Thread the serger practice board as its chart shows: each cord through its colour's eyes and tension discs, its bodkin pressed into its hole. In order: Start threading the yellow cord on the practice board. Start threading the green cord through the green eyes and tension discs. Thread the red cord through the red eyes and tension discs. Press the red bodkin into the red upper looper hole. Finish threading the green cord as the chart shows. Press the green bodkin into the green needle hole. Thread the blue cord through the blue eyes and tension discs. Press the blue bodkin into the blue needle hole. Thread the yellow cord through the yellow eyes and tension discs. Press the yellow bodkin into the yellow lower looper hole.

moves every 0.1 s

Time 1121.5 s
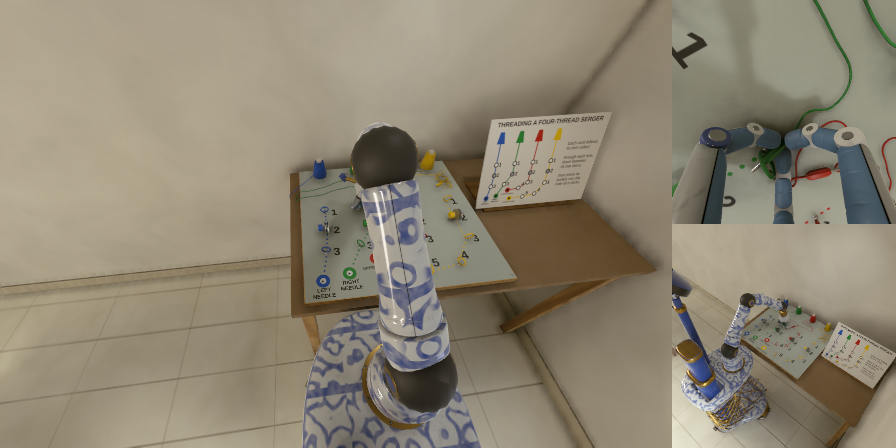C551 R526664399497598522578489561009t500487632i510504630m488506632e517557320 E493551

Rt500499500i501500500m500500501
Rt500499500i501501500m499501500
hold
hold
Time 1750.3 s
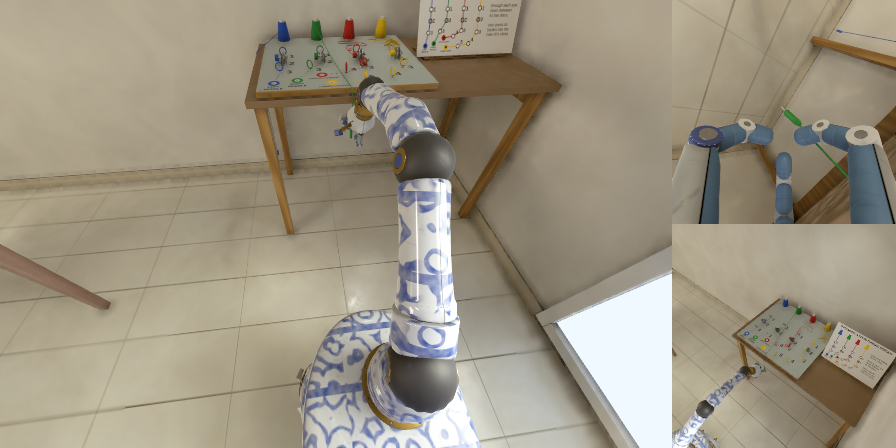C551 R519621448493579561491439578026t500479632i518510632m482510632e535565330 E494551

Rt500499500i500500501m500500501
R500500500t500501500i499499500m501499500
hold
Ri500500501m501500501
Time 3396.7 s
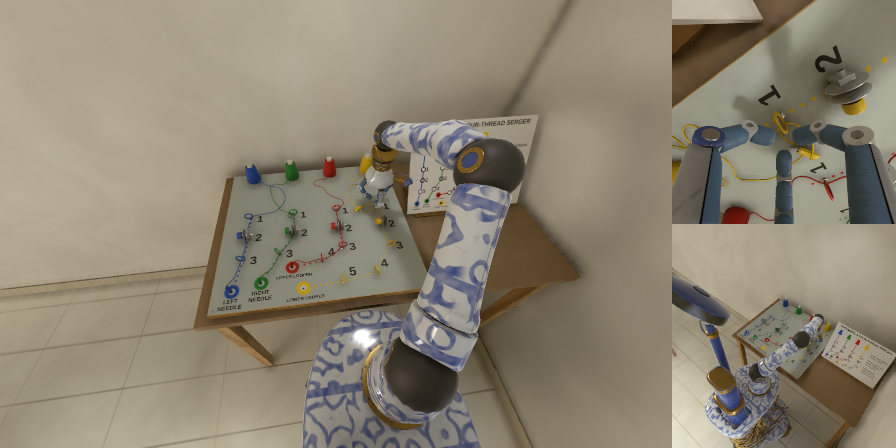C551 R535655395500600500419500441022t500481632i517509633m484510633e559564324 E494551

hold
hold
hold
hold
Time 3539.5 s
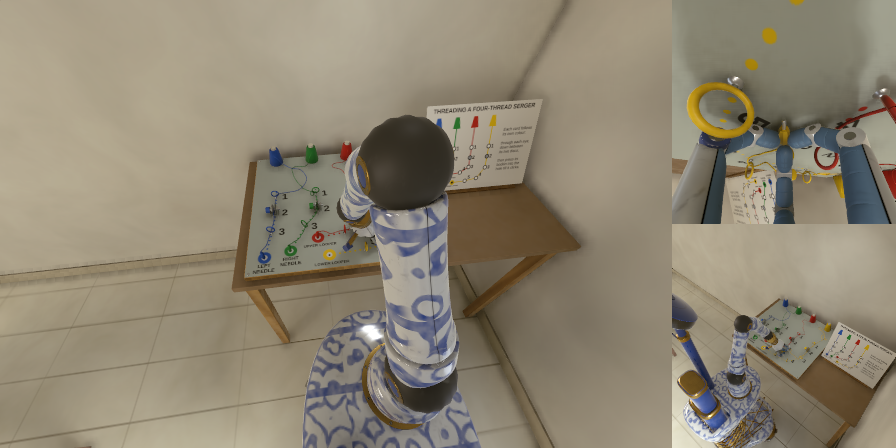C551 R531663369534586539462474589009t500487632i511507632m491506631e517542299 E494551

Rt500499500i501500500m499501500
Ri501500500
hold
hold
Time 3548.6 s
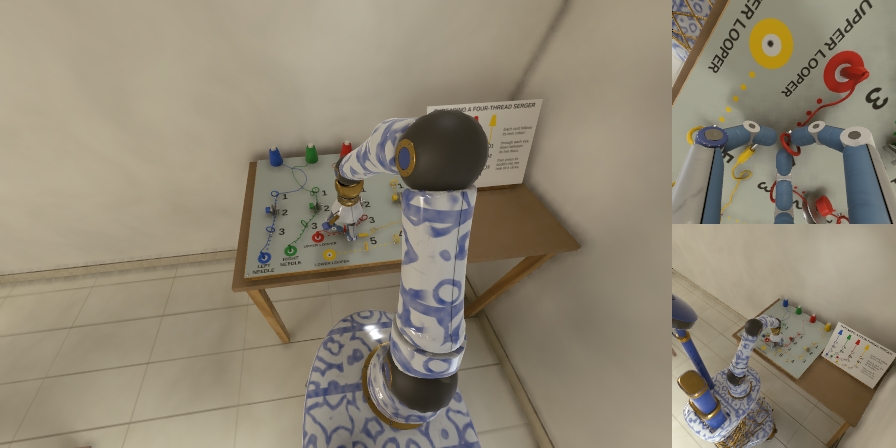C551 R509660365500600500467500595018t500483633i515509633m486509633e529544307 E494551

hold
R503487500500505500500
R507477500500511500500
R510484501500515500500
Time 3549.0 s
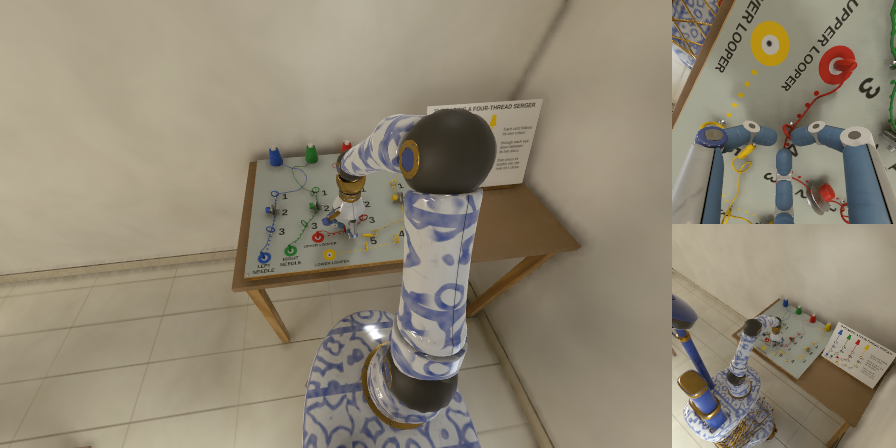C551 R510655365500600500475500597018t500483633i515509633m486509633e530543303 E494551

R512497502499517500500
R512506501499518500500
R512510501500519500500
R512513501500519500500
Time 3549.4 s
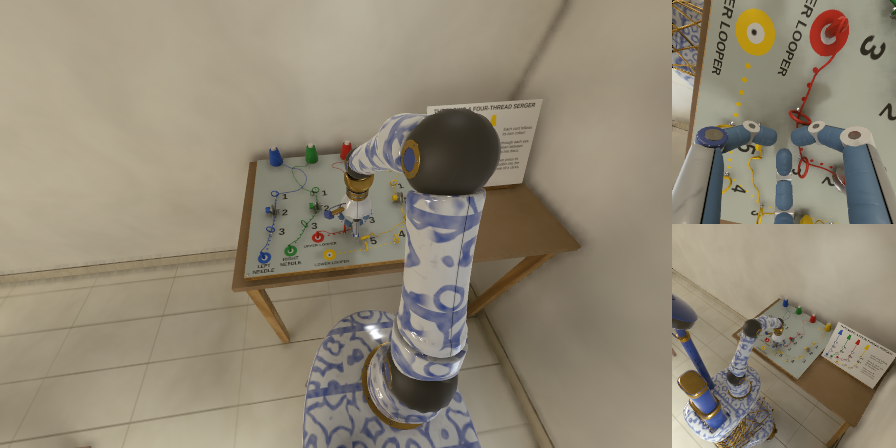C551 R515656365500600500502500600018t500483633i515509633m486509633e530543304 E494551

R511514501500517500500
R507509500500510500500
hold
hold
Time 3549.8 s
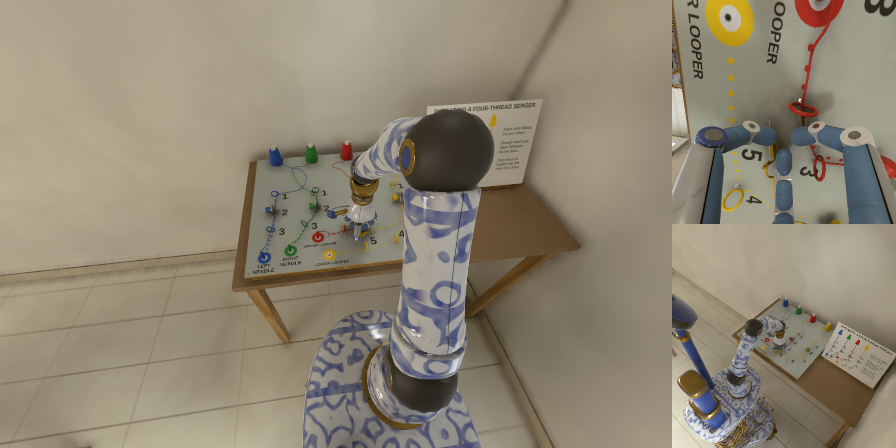C551 R518660365500600500518500598018t500483633i515509633m486509633e530544306 E494551

hold
hold
hold
hold
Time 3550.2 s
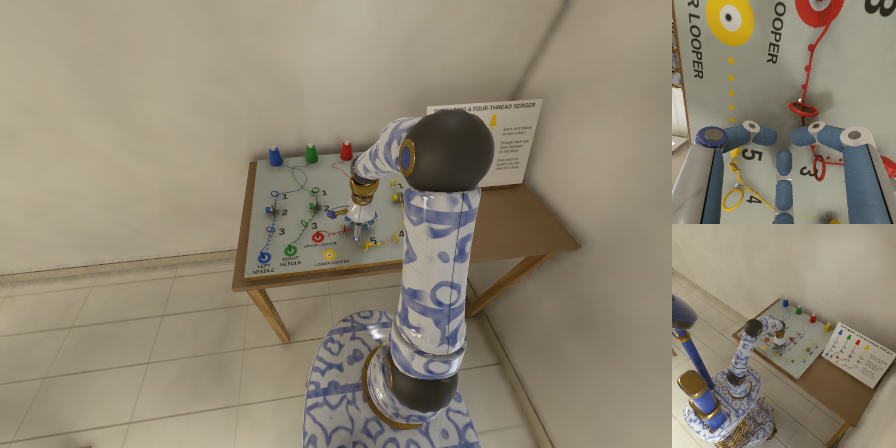C551 R518660365500600500518500598018t500483633i515509633m486509633e530544306 E494551

hold
hold
R492491493
R484483485
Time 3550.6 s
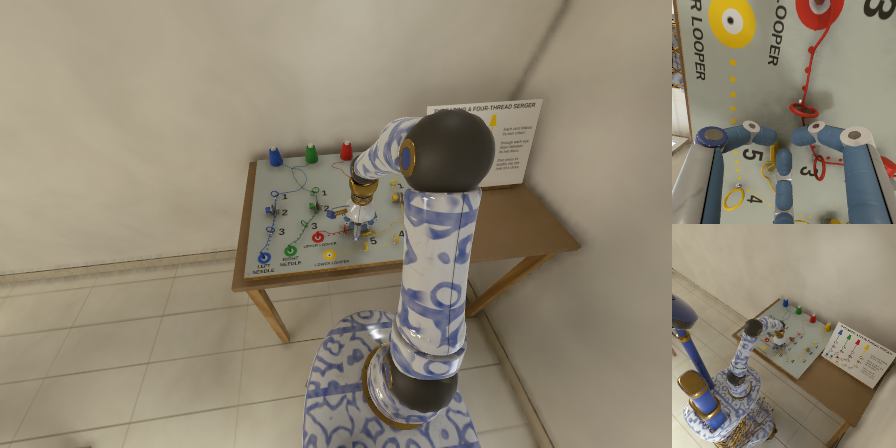C551 R517659364500600500518500598018t500483633i515509633m486509633e529543304 E494551

R478484480
R477492480
R483508485
R490519491
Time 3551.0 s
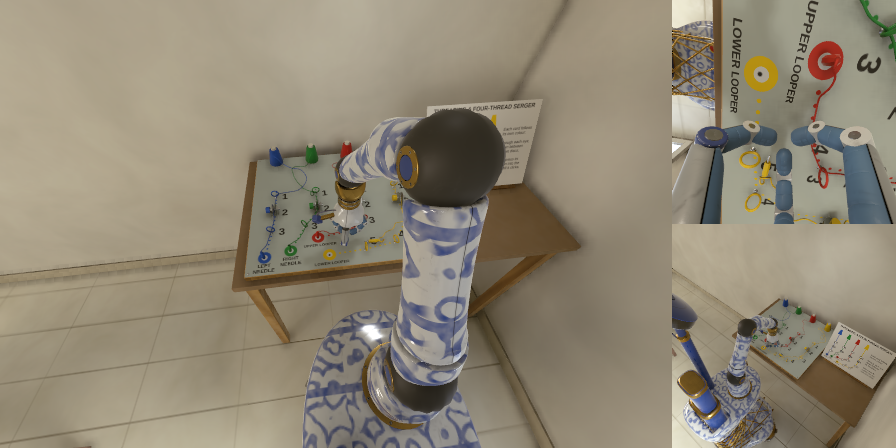C551 R508656357500600500518500598018t500483633i515509633m486509633e527540298 E494551

R496515497
R499505499
hold
hold
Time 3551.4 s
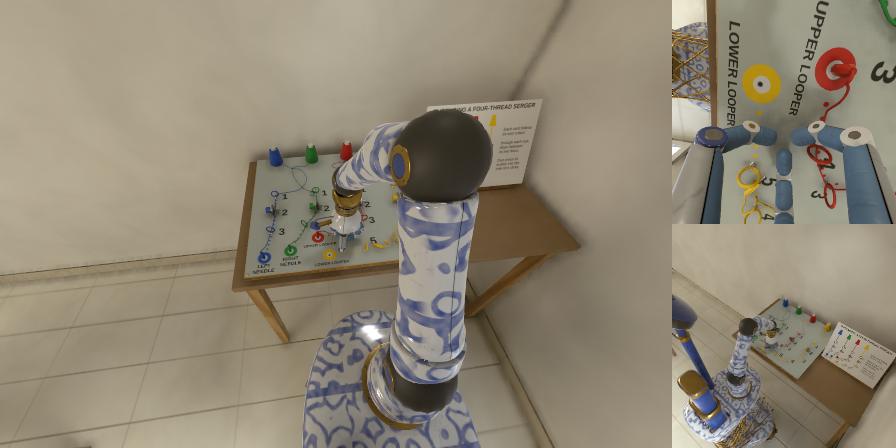C551 R507660356500600500518500598018t500483633i515509633m486509633e526541300 E494551

hold
hold
hold
R506495500500508500500
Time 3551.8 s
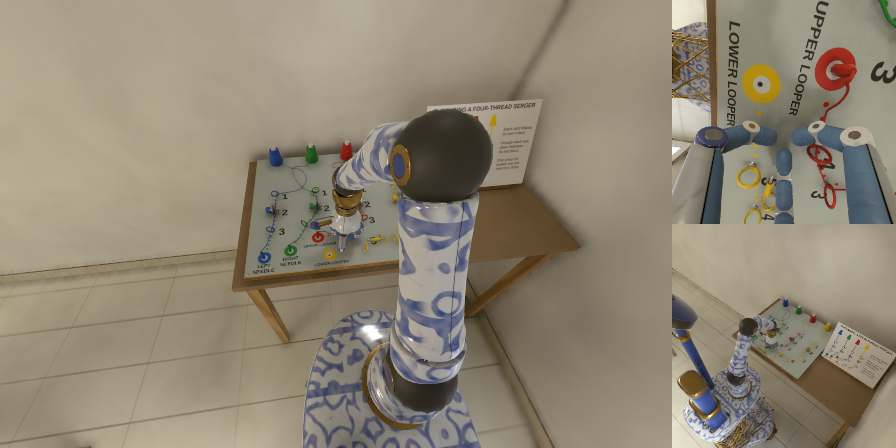C551 R507660356500600500518500598018t500483633i515509633m486509633e526541300 E494551

R511491499500516500500
R513490498500518500500
R513490499500518500500
R513491500500518500500
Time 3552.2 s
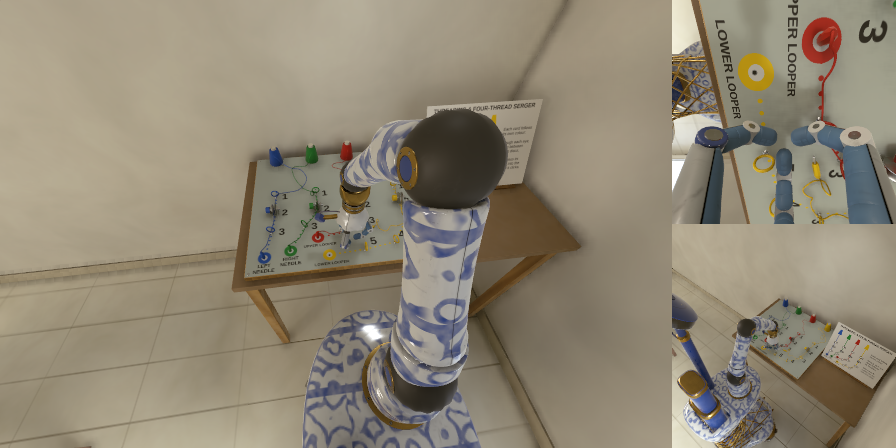C551 R512656355500600500542500591018t500483633i515509633m486509633e527539296 E494551

R512493499500518500500
R512495499500518500500
R513496499500518500500
R513499499500518500500
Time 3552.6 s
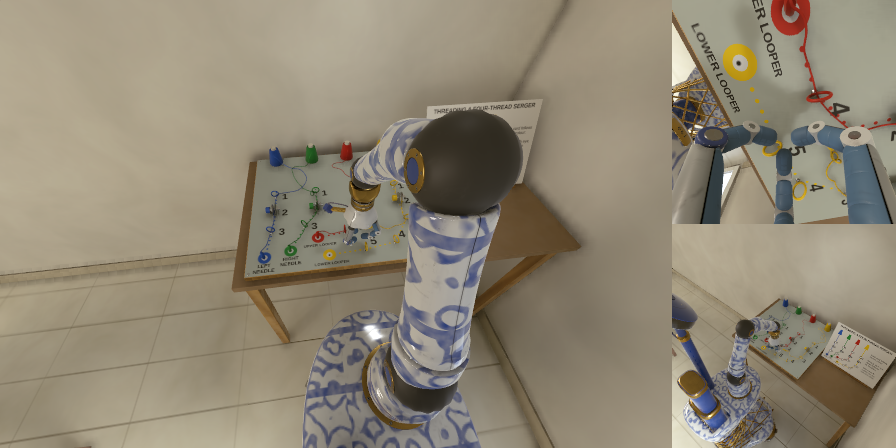C551 R518653355499600500566500575018t500483633i515509633m486509633e528538294 E494551

R512503499499518500500
R511513499499515499500
R509521500500512499500
R505515500501507500500
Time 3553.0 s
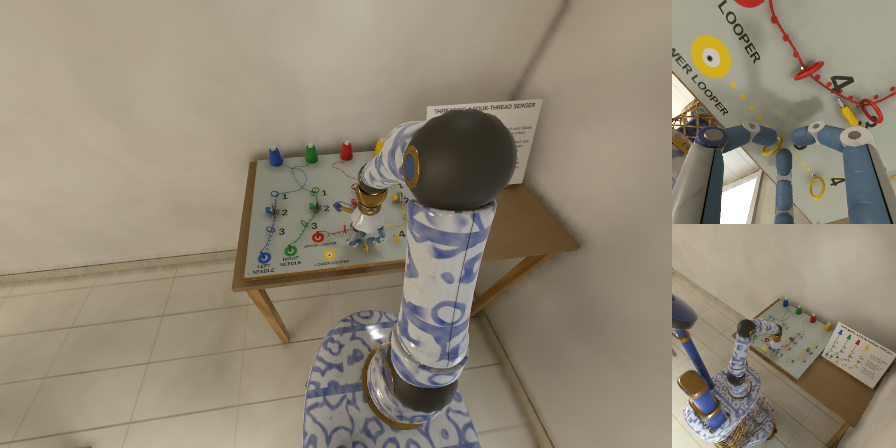C551 R522659354500600500581500558018t500483633i515509633m486509633e528539297 E494551

hold
hold
R500500500500500500500
hold
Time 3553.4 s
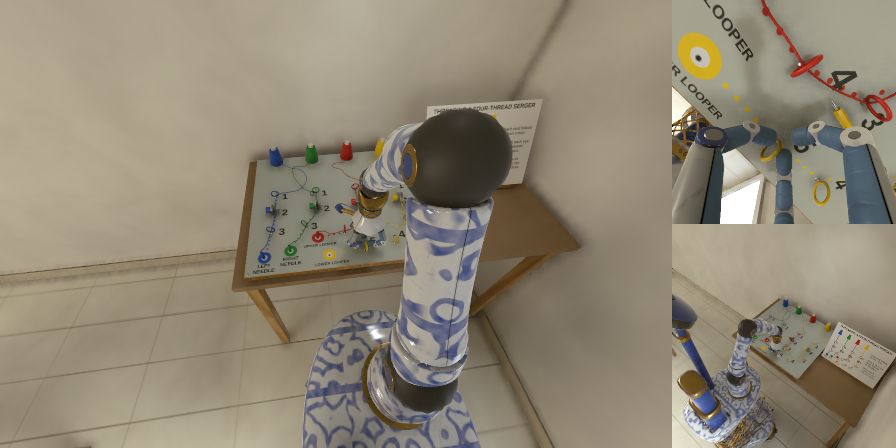C551 R523660354500600500583500556018t500483633i515509633m486509633e528540297 E494551

hold
hold
R500499506500507500500
R501500512500515500500
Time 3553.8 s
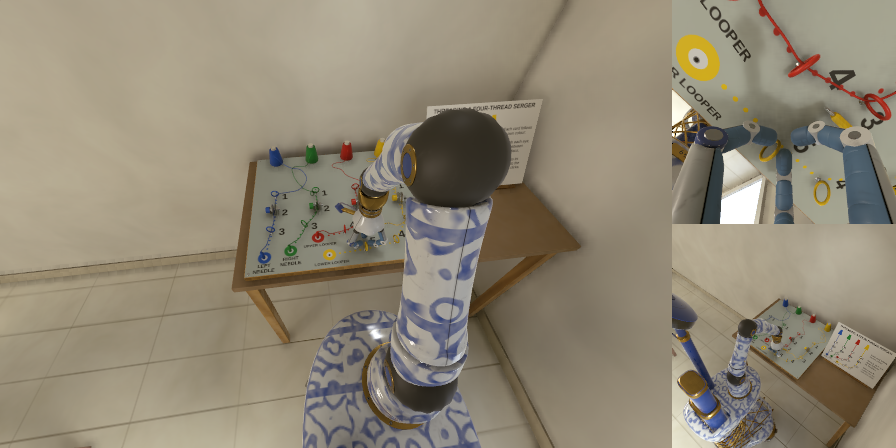C551 R523660355500600500585500553018t500483633i515509633m486509633e528540298 E494551

R501500514500517500500
R502500514500517500500
R501500514500517500500
R501500514500517500500
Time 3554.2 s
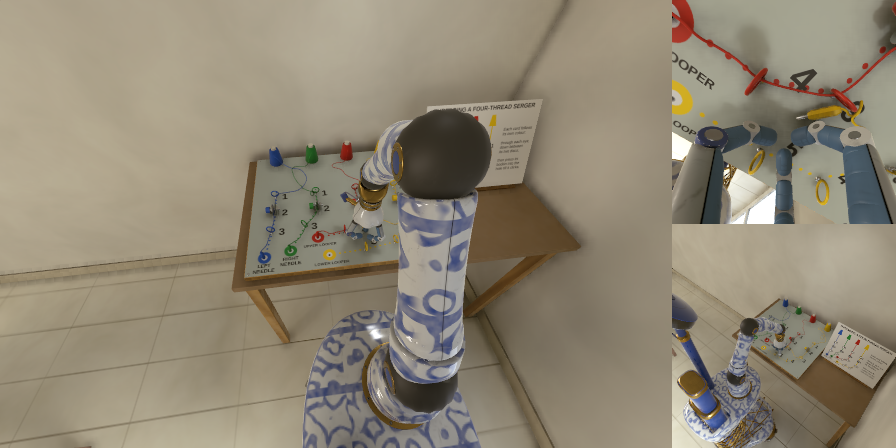C551 R524660361500600500596500529018t500483633i515509633m486509633e526542302 E494551

R501500514500517500500
R502501513500516500500
R501505508501510500500
R500510502
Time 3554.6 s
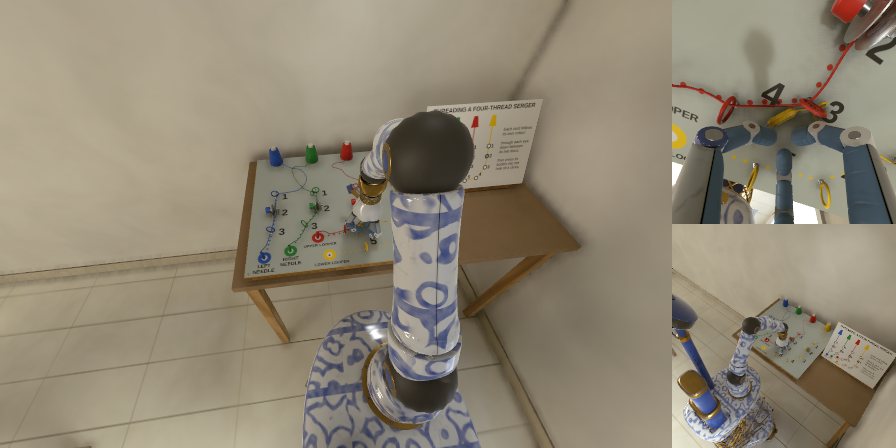C551 R524661366500600500600500507018t500483633i515509633m486509633e525544306 E494551

R500507500
hold
hold
Rt500497503
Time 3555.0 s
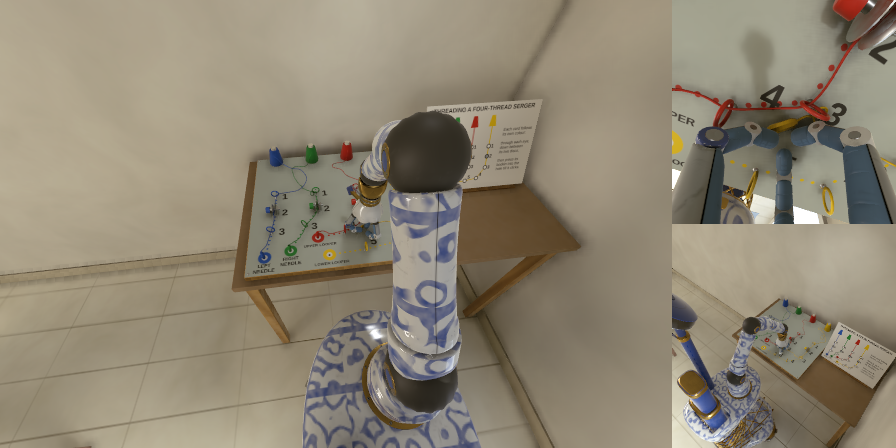C551 R524662367500600501600500507017t500485631i515509633m486509633e525545307 E494551

hold
Rt500496504
hold
Rt500495505
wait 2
R500503500t500495505
Rt500494505
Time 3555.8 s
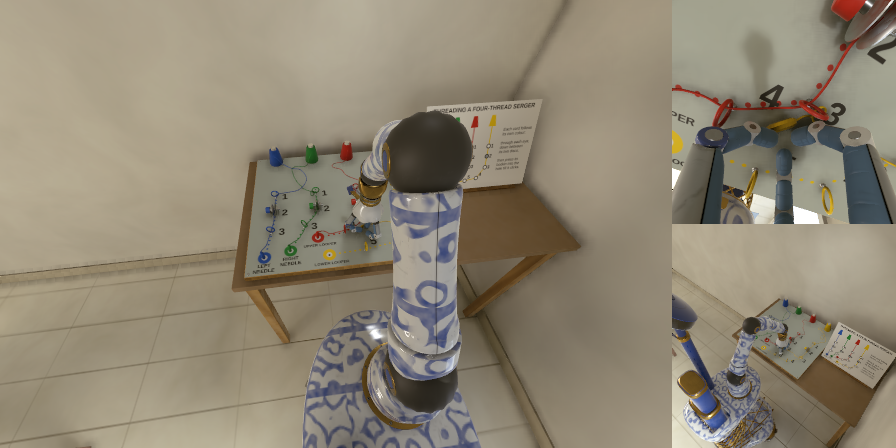C551 R524662367500600501600500507017t500484631i515509633m486509633e525545306 E494551

R500503500
R500502500t500494506
hold
hold
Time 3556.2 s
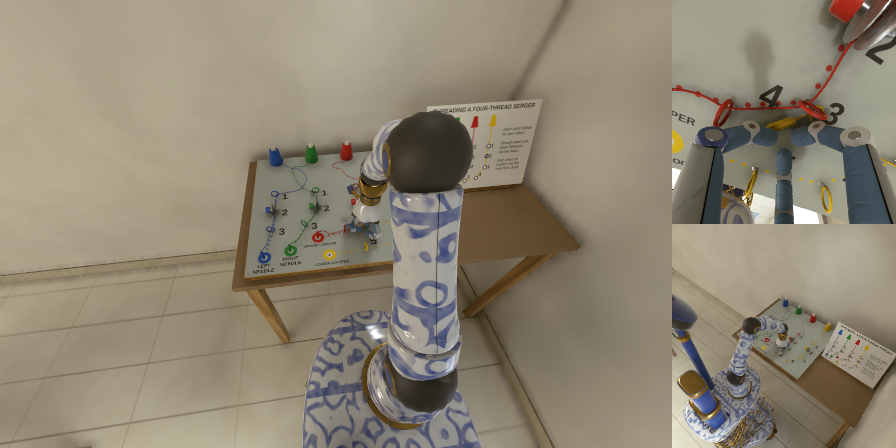C551 R524661367500600501600500507018t500483633i515509633m486509633e525545306 E494551

hold
R500502499
hold
Rt500495504
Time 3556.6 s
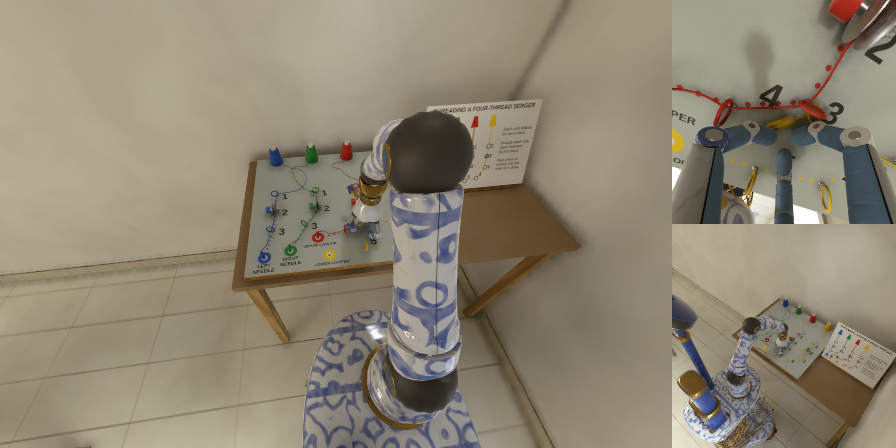C551 R524661367500600501600500507018t500483633i515509633m486509633e525544306 E494551

R499502499
hold
Rt500495503
R500501499
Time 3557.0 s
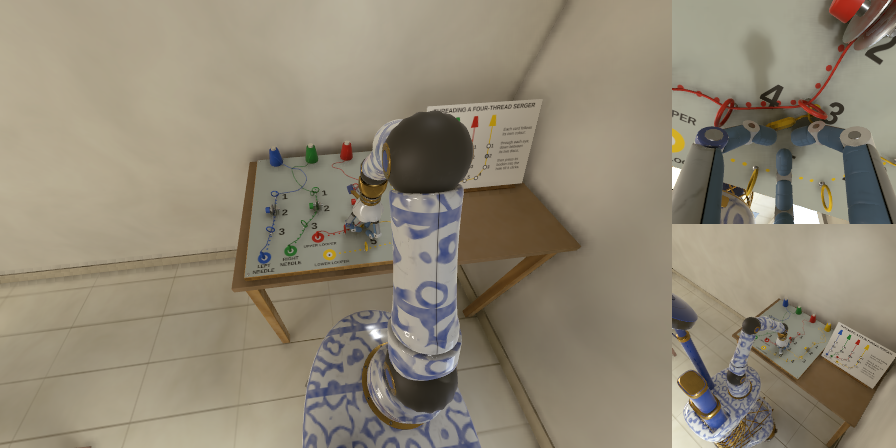C551 R524661367500600501600500507019t500482634i515509633m486509633e525544306 E494551

hold
Rt500497502
R500500500t500502499
Rt500504497
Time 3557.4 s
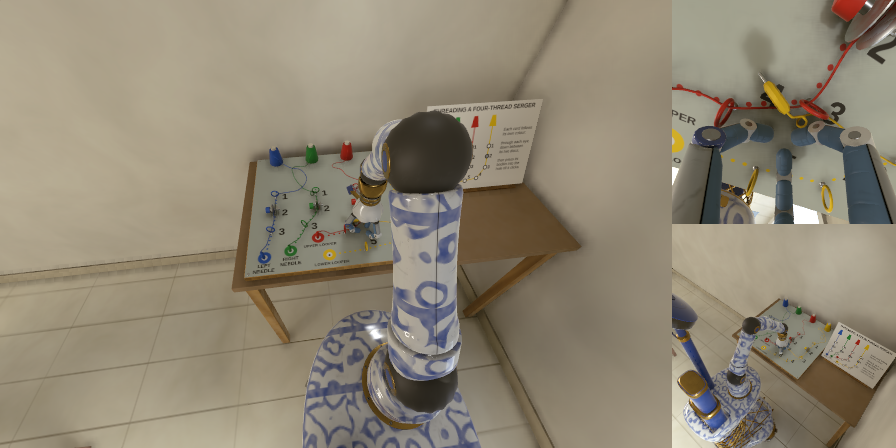C551 R524661367500600500600500507020t500480635i515509633m486509633e525544306 E494551

R500499500t500504497
R500499500
R500498500
hold
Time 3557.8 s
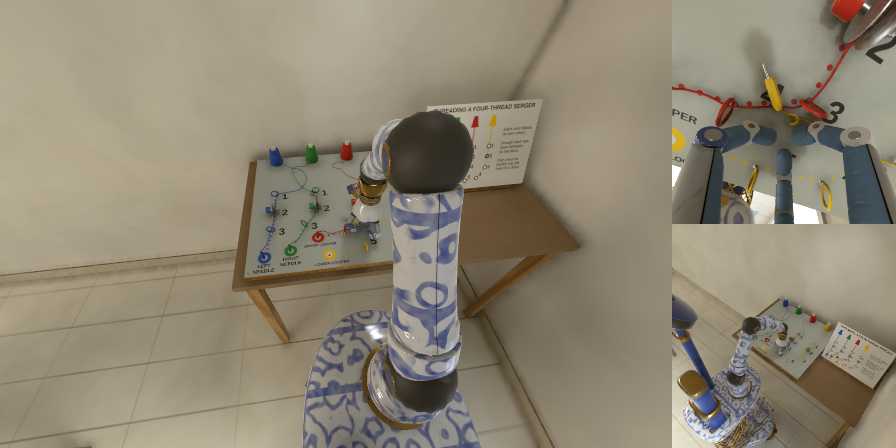C551 R524661367500600500600500507018t500483633i515509633m486509633e525544306 E494551

hold
hold
R500499500
hold
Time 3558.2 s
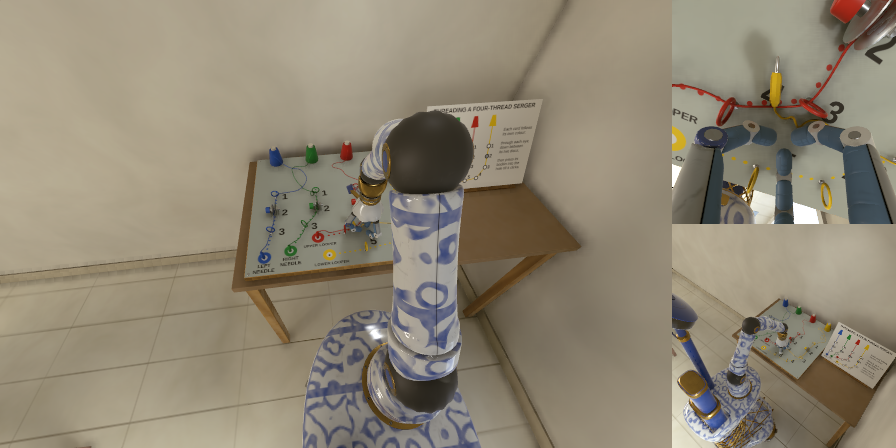C551 R524661367500600500600500507018t500483633i515509633m486509633e525544305 E494551

R500499500
R500499500
hold
hold
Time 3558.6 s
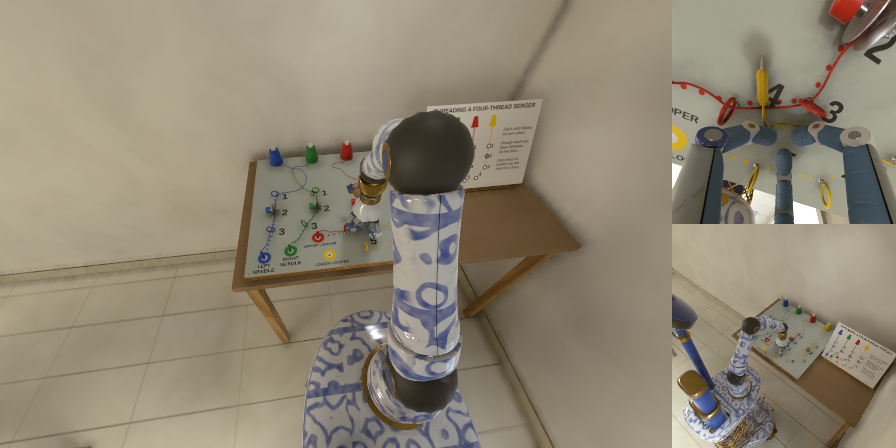C551 R524660367500600500600500507018t500483633i515509633m486509633e525544305 E494551

R500499500t500498500i502501500m498501500
R500496500
R500493500
R500492500
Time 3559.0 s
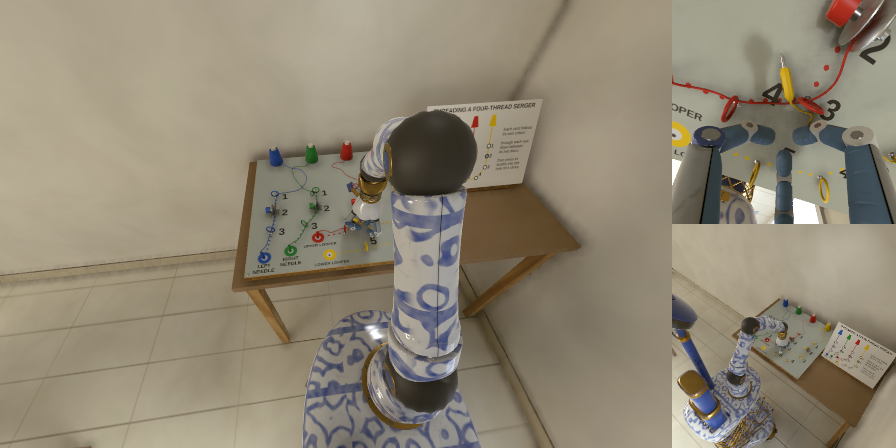C551 R524658367500600501600500507022t500481633i516510633m484510633e525544304 E494551

R500492500
R500492500
R500493500
hold
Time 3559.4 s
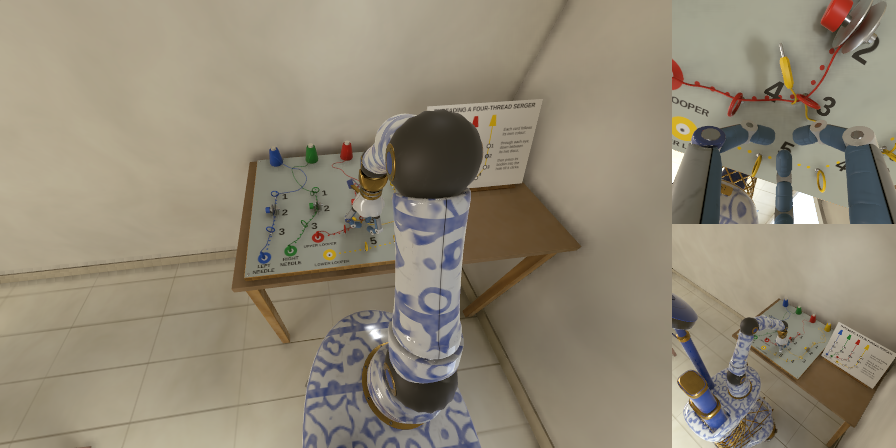C551 R524655367500600501600500507023t500481633i517510633m484510633e525542303 E494551

hold
hold
hold
hold
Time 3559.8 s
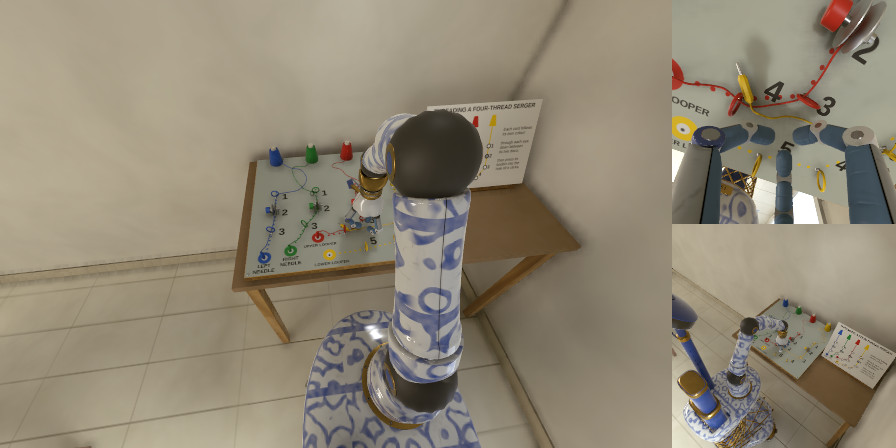C551 R524655367500600500600500507023t500481633i517510633m484510633e525542302 E494551

hold
hold
hold
hold
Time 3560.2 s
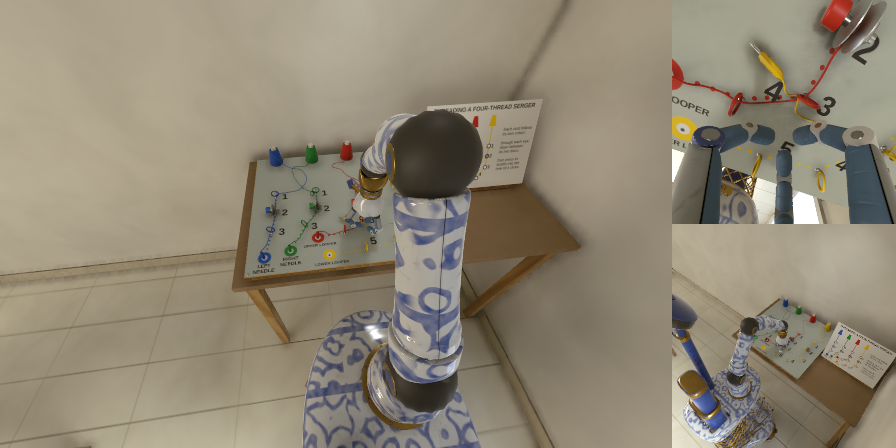C551 R524655367500600500600500507023t500481633i517510633m484510633e525543302 E494551

hold
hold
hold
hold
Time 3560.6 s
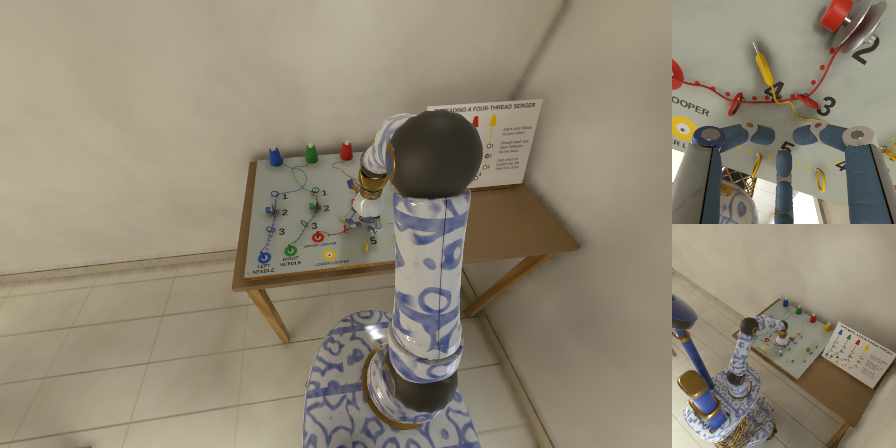C551 R524655367500600500600500507023t500481633i517510633m484510633e525543302 E494551

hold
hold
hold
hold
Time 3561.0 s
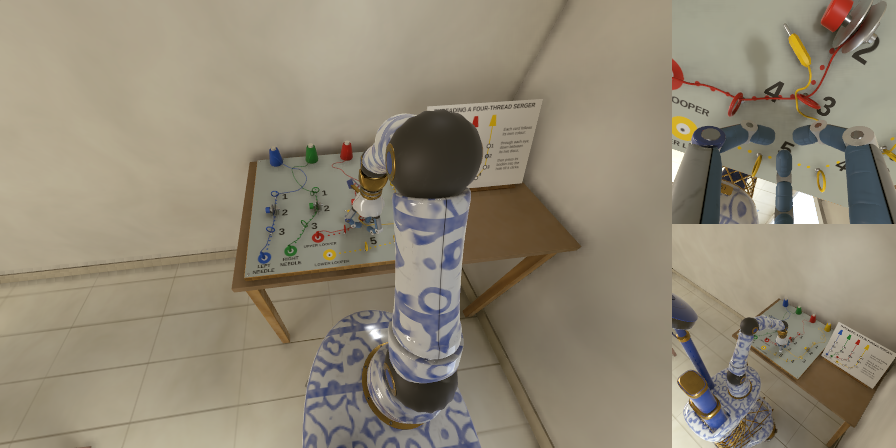C551 R524655367500600500600500507023t500481633i517510633m484510633e525543302 E494551

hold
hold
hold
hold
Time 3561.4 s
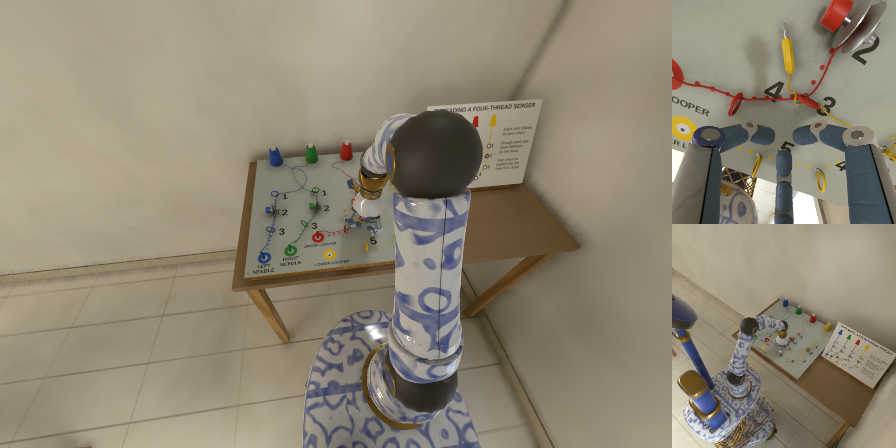C551 R524655367500600500600500507023t500481633i517510633m484510633e525543302 E494551

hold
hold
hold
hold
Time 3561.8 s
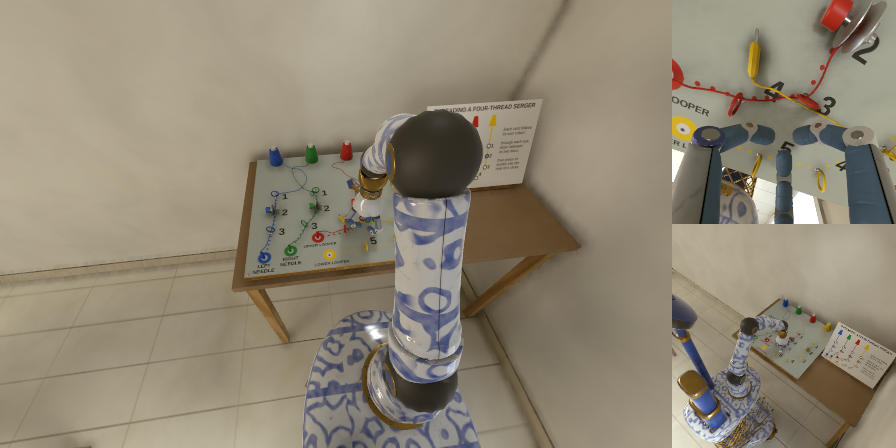C551 R524655367500600500600500507023t500481633i517510633m484510633e525543302 E494551

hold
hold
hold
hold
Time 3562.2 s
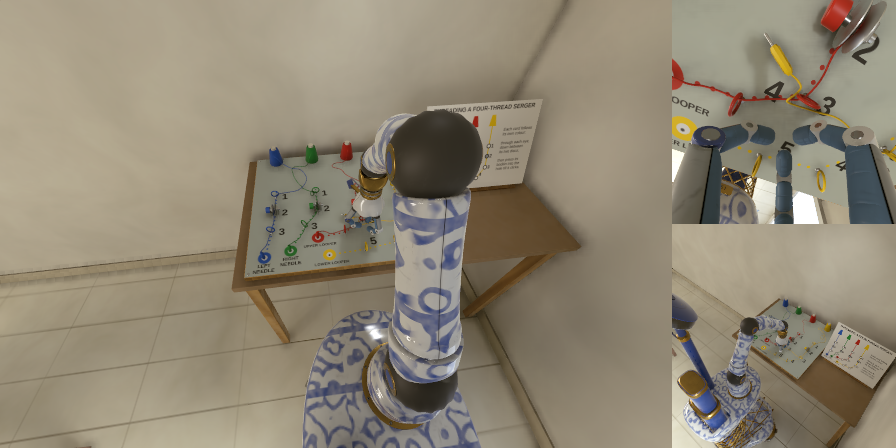C551 R524655367500600500600500507023t500481633i517510633m484510633e525543302 E494551

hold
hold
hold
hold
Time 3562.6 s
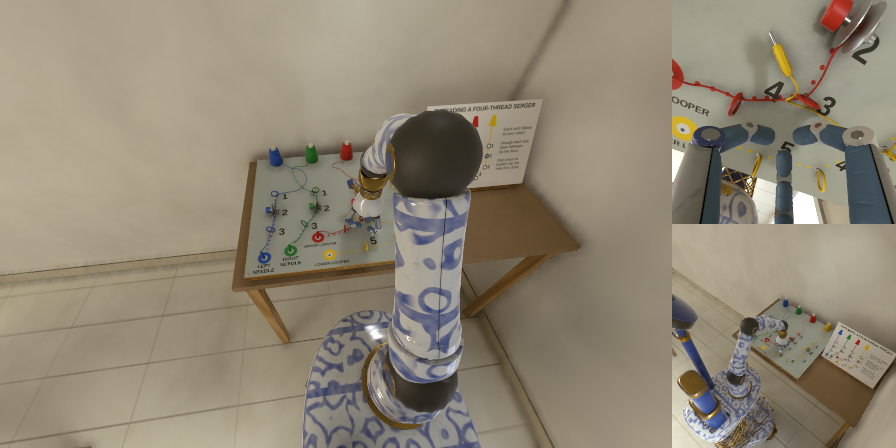C551 R524655367500600500600500507023t500481633i517510633m484510633e525543302 E494551

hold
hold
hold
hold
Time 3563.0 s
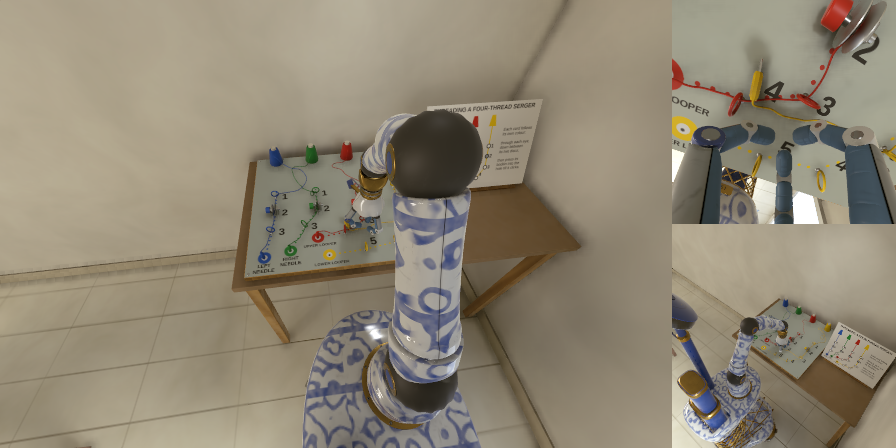C551 R524655367500600500600500507023t500481633i517510633m484510633e525543302 E494551

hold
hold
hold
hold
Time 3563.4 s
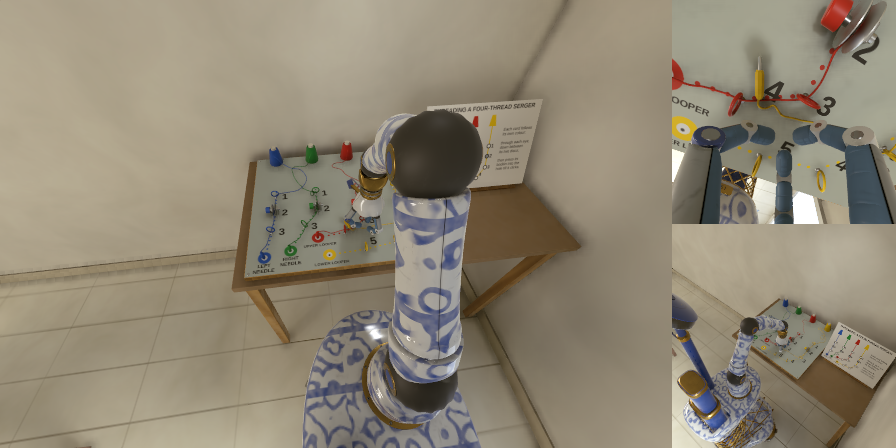C551 R524655367500600500600500507023t500481633i517510633m484510633e525543302 E494551

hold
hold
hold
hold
